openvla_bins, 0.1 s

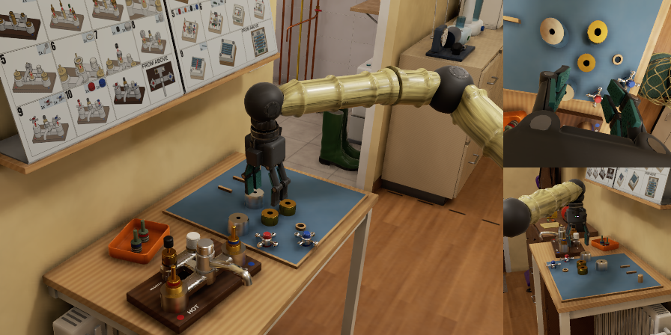R 34 55 1334, 3 85 53, 76 32 -56, 66. Base. Camera 781, 3 -89 -46

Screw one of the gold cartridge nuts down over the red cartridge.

131 132 139 124 147 144 151 128 128 128
